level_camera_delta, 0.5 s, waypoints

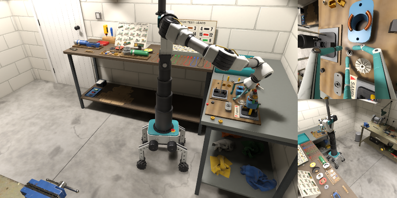R 613 787 1225, -32 87 39, 55 50 -67, 40, tips 0 -26 200, 23 14 199, -23 13 200. Base. Camera 1658, -1 54 84, 100 2 0

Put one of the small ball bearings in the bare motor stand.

R500500500500500500484t500509500i492495500m508495500 B500500500
